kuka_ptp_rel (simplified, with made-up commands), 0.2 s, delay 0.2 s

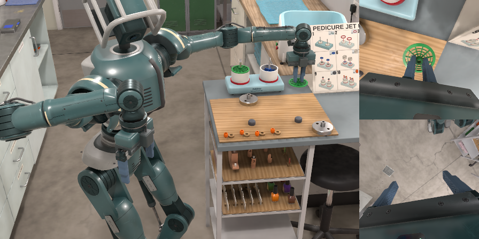R joints 14 111 10 120 -60 100 -148, 300 -376 291, 0 0 -100, 0 100 0, 110. L joints 74 68 -64 53 78 -95 -75, 463 615 106, 0 0 -100, 85 53 0, 17. Torso joints 429. Base. Camera 873 -1181 1040, -41 74 -53, 89 46 -4

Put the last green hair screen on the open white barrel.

L: PTP_REL {A1 0.66, A2 5.25, A3 1.38, A4 3.62, A5 0.64, A6 -3.15, A7 -1.05}
L: GRIP(12.0)
